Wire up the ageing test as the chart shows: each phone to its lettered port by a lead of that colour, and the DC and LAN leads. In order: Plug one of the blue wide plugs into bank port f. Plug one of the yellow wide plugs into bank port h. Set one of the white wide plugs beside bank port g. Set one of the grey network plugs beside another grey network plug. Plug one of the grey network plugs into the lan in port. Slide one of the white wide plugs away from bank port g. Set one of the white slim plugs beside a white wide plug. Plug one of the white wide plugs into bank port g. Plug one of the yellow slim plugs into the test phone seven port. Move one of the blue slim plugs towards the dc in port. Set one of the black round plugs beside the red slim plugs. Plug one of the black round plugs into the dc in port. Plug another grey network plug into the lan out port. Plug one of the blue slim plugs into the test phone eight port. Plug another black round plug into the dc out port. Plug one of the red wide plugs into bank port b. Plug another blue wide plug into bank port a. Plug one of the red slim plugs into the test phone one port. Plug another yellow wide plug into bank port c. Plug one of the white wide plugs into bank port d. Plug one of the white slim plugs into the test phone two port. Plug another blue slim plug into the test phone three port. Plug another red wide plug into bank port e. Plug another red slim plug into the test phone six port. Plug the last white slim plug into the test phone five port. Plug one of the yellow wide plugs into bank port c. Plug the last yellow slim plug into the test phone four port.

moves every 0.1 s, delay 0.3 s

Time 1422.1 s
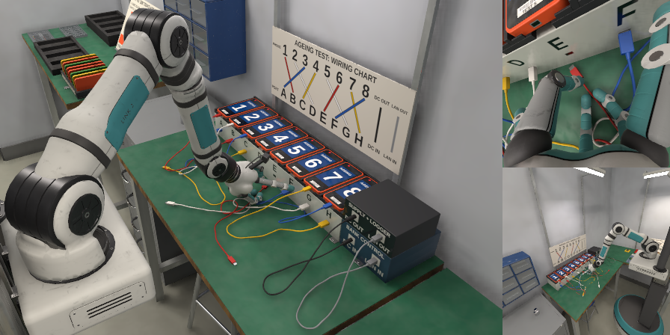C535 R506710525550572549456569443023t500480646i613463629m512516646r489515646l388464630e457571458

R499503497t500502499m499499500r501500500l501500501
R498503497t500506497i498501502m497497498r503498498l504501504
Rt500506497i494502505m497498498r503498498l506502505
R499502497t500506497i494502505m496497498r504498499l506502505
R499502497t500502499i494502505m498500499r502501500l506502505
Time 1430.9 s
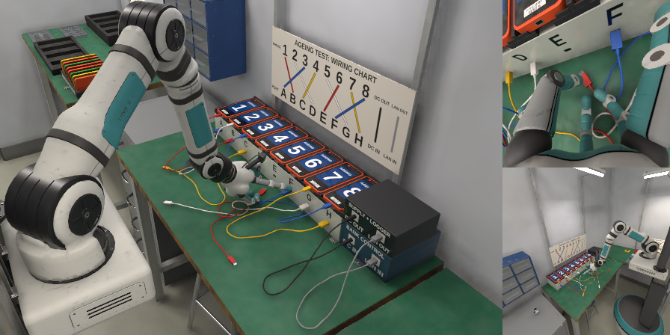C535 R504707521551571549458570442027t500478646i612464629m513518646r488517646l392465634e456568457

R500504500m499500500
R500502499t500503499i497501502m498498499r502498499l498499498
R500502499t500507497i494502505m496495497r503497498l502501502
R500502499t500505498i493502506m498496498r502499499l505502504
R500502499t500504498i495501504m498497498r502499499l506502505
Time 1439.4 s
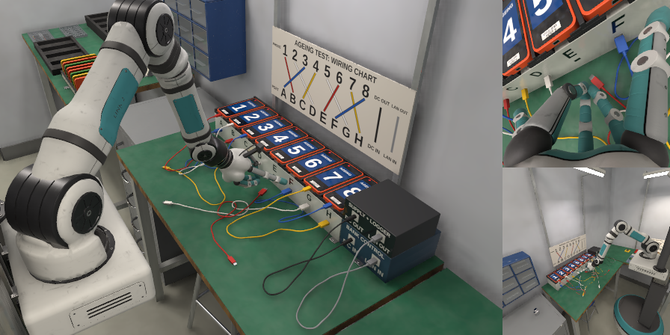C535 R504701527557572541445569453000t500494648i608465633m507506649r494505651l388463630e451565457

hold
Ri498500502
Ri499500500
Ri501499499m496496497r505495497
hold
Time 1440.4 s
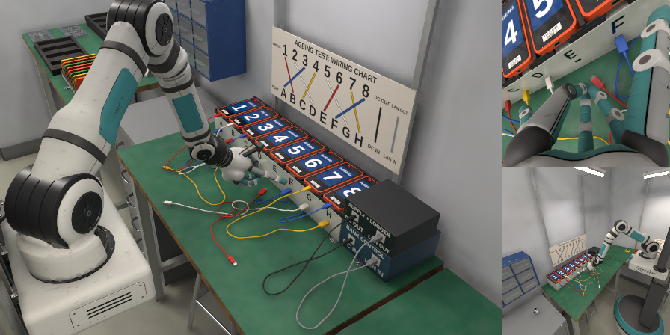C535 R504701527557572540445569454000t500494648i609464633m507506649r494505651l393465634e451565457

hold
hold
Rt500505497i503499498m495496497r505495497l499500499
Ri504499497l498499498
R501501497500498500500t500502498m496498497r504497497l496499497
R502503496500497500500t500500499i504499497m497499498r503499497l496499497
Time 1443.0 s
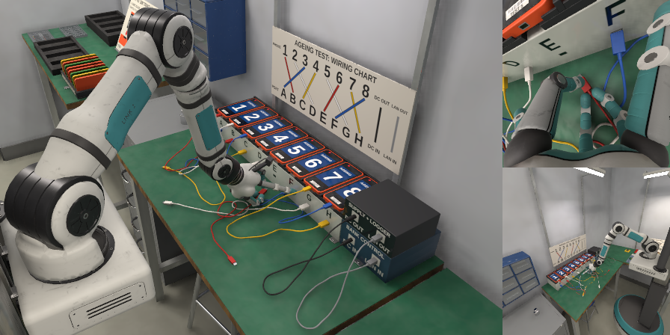C535 R507711523547573550454568443017t500484645i611463630m511513645r490512645l388464630e460570457

R499502498t500502499i494502504m497500500r501500500l506502505
R499502498t500502499i494502504r502501500l506502504
Rt500502499i494503504m497500500r502501500l503501502
R499501499i494503504m498502500r501502501l501500500
Ri495502503m497501500r501502501l502501501
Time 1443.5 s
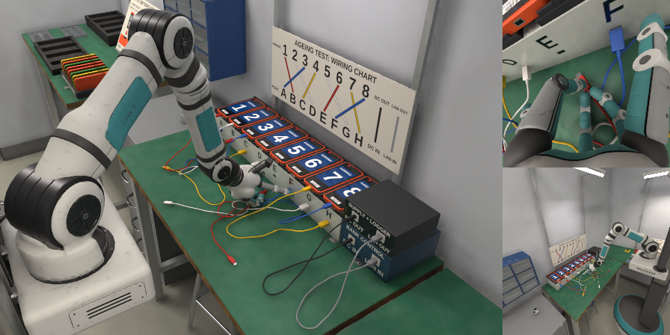C535 R507711522547573550454568443009t500487644i602466638m510509644r492508644l398467638e460571457

Rt500501500i496501502l503501502
Ri497501502r502502501l505502503
Ri496501502
Rt500501500r502501500
Ri499500500m497501500l503501501
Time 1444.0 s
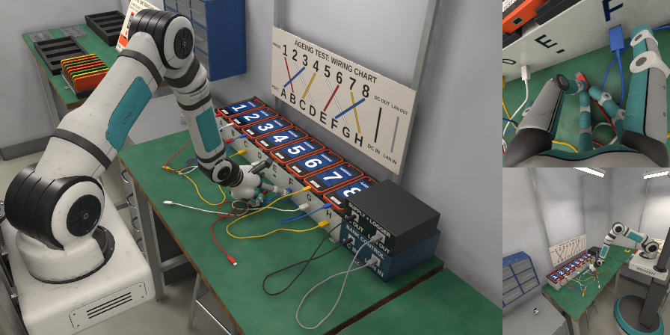C535 R507712522547573550454568443006t500489643i594470643m509507644r492507643l402468641e460571457

Ri499500500
Rt500501500i499500500l503501501
Rl503501501
Rm497501500r502501500
hold
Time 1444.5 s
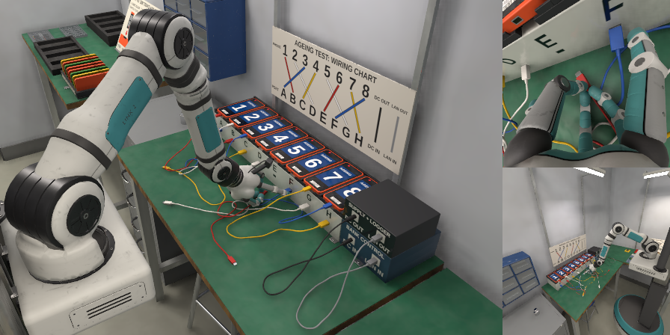C535 R507712522547573550454568443004t500491644i590471645m509507644r493506643l408470644e460571457

hold
hold
hold
hold
hold
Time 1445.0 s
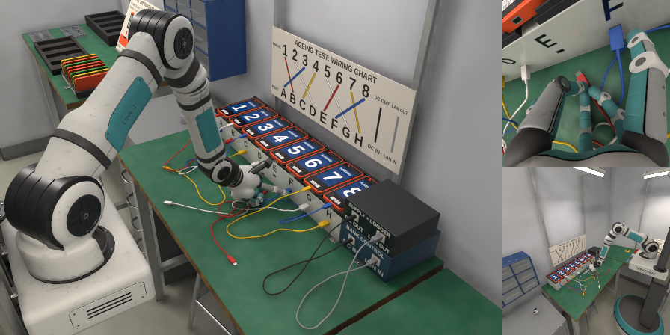C535 R507712522547573550454568443003t500491644i589471645m509507644r493506643l411471645e460571457

hold
Rr502501500
hold
Rt500501500
hold
Rm497501500
Rm496500500r502500500
hold
Rr503500500
Rt500501500
hold
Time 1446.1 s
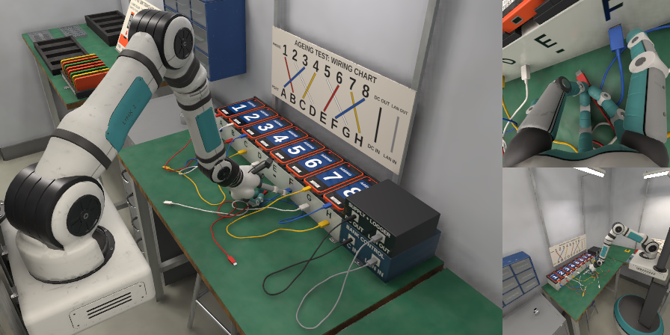C535 R507712522547573550454568443002t500492644i589471645m508506644r493506644l411471645e460571457

Rm496500499
Rt500501499r503500499
hold
hold
hold
Rt500501500
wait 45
R499499500
R499498500t500502499m496499499r504499499
R499496499
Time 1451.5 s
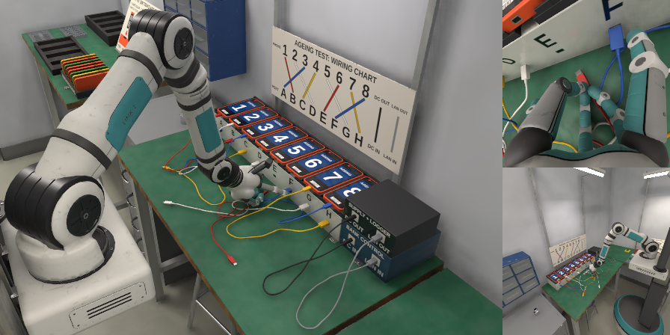C535 R507712522547573550454568443001t500493644i589471645m508506645r493506644l411471645e460571457

R500494499m495499498
R500493499t500502499r504498498
R500492499
R499491498
R499489498
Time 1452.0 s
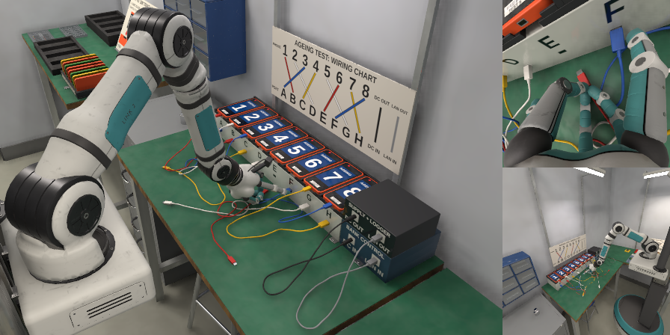C535 R507710522547573550454568443001t500493644i589471645m508506645r493506645l411471645e459570457

R498489500501502500500
R497490503501504500500
R496491505501506500500
R496491507502508500500
R496492507502509500500
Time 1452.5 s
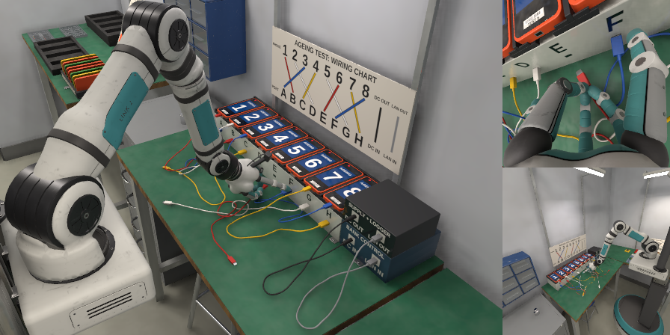C535 R506706523547573549453568444001t500494644i589471645m508506645r493506645l411471645e458567455

R496493506501509500500
R497494505501508500500
R498496504501507501500
R499498502
hold
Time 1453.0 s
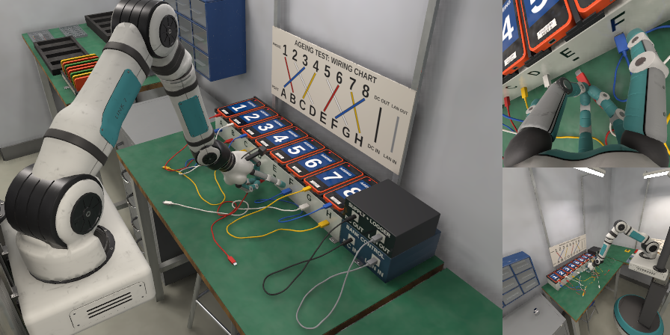C535 R504702526554572543445569453001t500494644i589471645m508506645r493506645l411471645e453566457

hold
hold
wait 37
R502499499502504500500
R504499500504507500500
R505500502505508500500
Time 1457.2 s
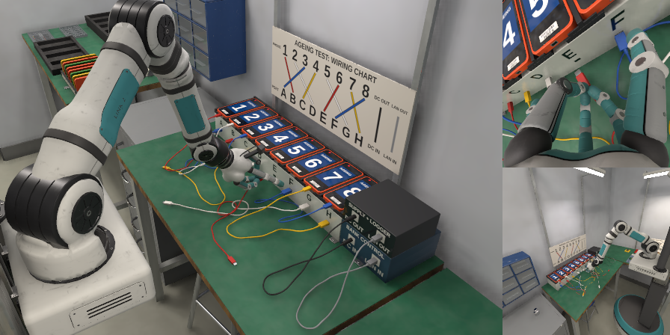C535 R504702527555572541442569457001t500494644i589471645m508506645r493506645l411471645e451566458

R506500502506509499500
R505501502504506499500
R504500502502503500500
R504499501
R503499500
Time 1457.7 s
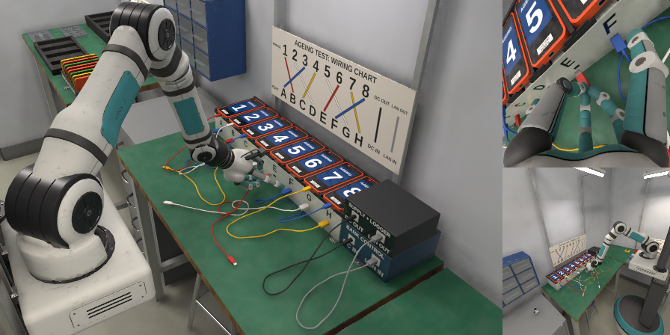C535 R507702528561569539438572470001t500494644i589471645m508506645r493506645l411471645e451568459

R502499500
hold
hold
hold
hold
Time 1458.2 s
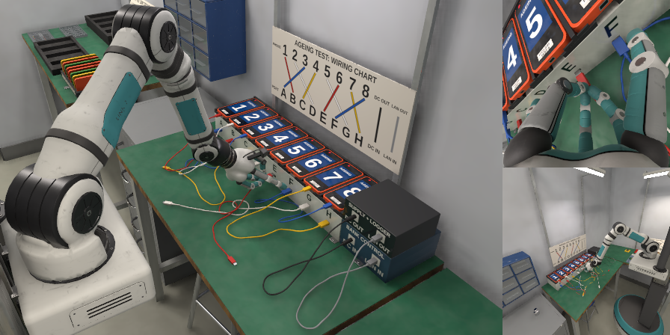C535 R508702530561569539437572471001t500494644i589471645m508506645r493506645l411471645e452569460

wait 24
R500500499
R501502499
R501502499
R501501500
R500500500
R500500500
R500500500
R500501500
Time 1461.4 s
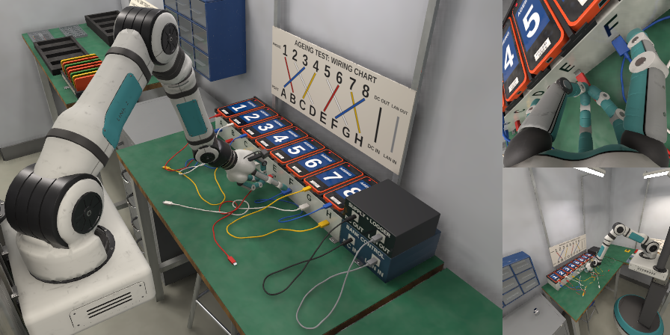C535 R509703530561569539437572471001t500494644i589471645m508506645r493506645l411471645e452571460

hold
R501499499
hold
hold
hold
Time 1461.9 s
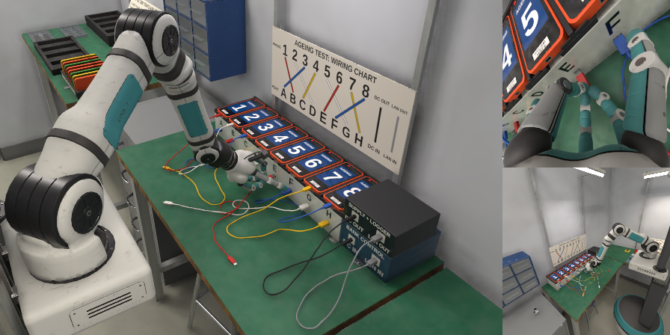C535 R509704531561569539437572471001t500494644i589471645m508506645r493506645l411471645e452571461

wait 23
R500497500501499495500
R501495502502498492500
R501496502502498493500
R502497501502498496500
R502497501501499498500
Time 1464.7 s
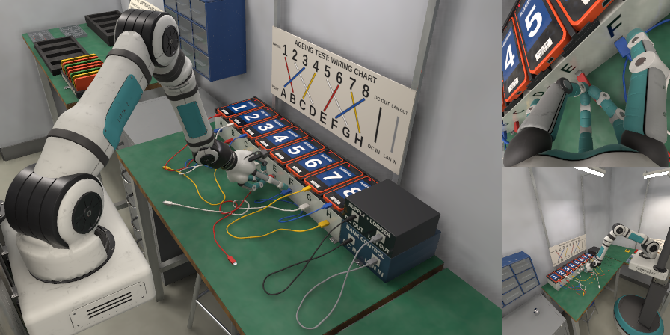C535 R509704531564566540441575471001t500494644i589471645m508506645r493506645l411471645e452572461

R503497501501500498500
R503498502501500496500
R503499502502499494500
R504499503504499489500
R505499504506499486500t500499501i502499499m496498499r502497499l497499499
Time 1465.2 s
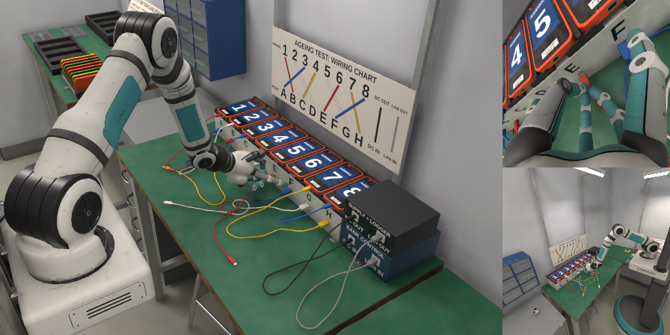C535 R509703531567561542446579471002t500494643i589471645m508508645r493508645l411471645e452573462

R507499505507500485500i505499498m496497498l495498498
R509498506509500486500i506498497l494498497
R510497507509500487500i505498497r503493496l495498497
R507500504507500489500i504499498m496495497
R501501500504500493500t500502499i501500500m496497498r504497498l499500500
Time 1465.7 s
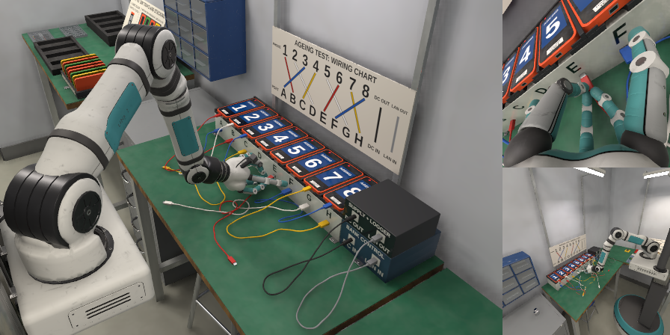C535 R510704531577544547463590476009t500494644i592470644m509513648r493513648l407470644e450580466

Rt500501500i498501501m497498499r503498499l502501501
Rt500499500i498501501m498499499r502499499
Ri501500499r502499499l499500499
Rt500499502i518494487m498500501r502500501l481494487
Rt500501502i518494487m497499501r503499501
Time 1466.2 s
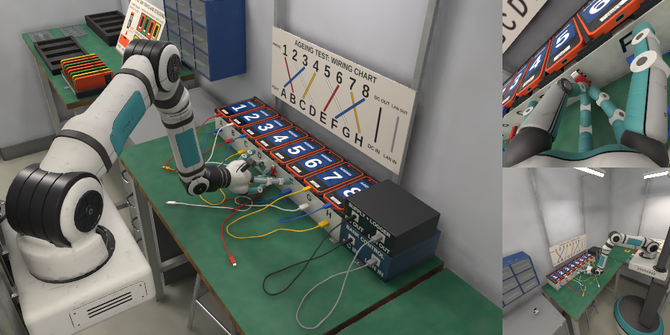C535 R513703534581529550475596484001t500494644i595469642m507507646r494507646l405469642e451589469

Rm497498501r504497502
Rt500503501m495495502r505496502
Rt500502499m496497499r504496498l498499498
Rt500507497i498501502m493494494r507493495l501500500
Rt500509495i494502505m492492493r509491494l505501504
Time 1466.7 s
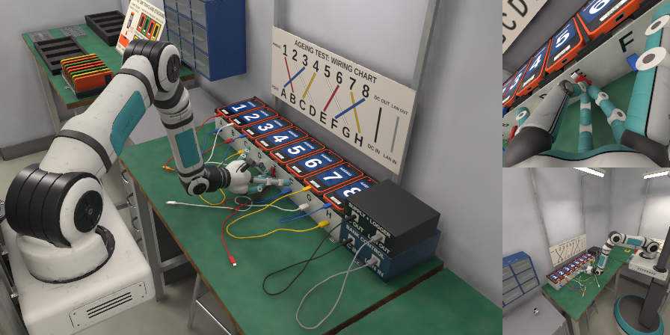C535 R513704533581529550475596484001t500493646i612464630m507507648r494506649l389464631e451589469

Ri493502506l507502506
Ri494502505l506502504
Ri494502505l504501503
Ri494502505l503501502
Rt500503498i494502504m495496497r506495497l504502503
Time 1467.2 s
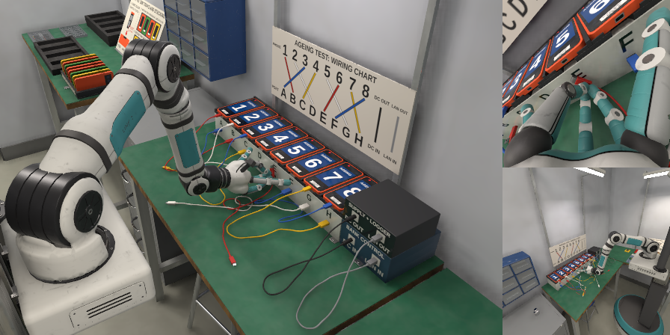C535 R513704533581529550475596484000t500495646i607465634m507505649r494505650l396466637e451589469

Ri500500499l500501500
Ri503499497l498500499
R500498498500500501500i501500499r506496497l497499498
R498498498499500503500l498499498
R496498497497500506500l496498497
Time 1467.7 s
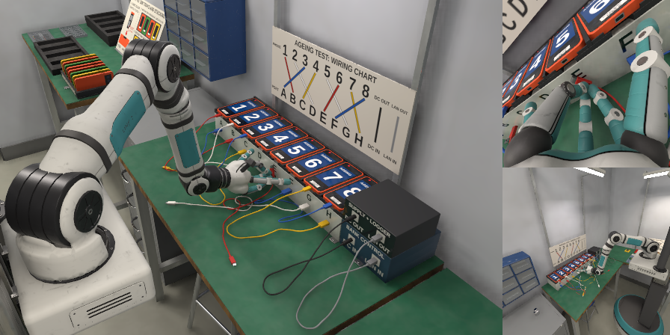C535 R513704533581529550475596484000t500494647i600468639m507505649r494505651l400468640e451589469

R494497495495500508500r505496497
R494497494493500510500
R494497494492500512500i501499500
R494497494492500514500
R494497493492500514500
